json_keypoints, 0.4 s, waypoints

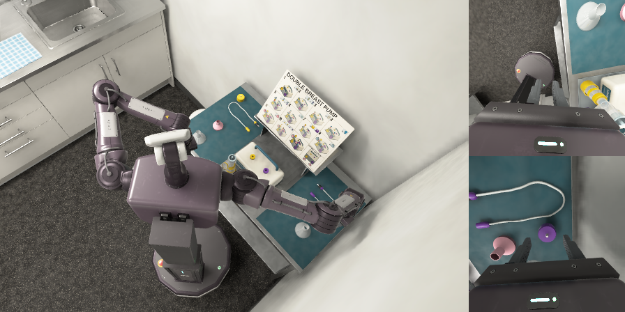R 113 -713 63, 0 0 -100, -74 -67 0, 65. L 320 30 197, -1 -1 -100, 48 -88 1, 22. Base. Camera -326 -147 1553, 44 -4 -90, 7 -100 7
{"right": {"points": [113.3, -713.5, 183.4, 144.7, -684.7, 63.4, 81.5, -741.9, 63.4]}, "left": {"points": [321.4, 31.5, 316.6, 330.3, 11.6, 196.7, 310.2, 48.5, 196.4]}, "base": [0.0, 0.0, 0.000]}

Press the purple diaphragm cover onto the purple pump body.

{"right": {"points": [113.0, -713.3, 136.9, 144.4, -684.6, 16.9, 81.4, -742.0, 16.9]}, "left": {"points": [321.8, 31.2, 316.5, 330.6, 11.2, 196.6, 310.4, 48.2, 196.3]}}
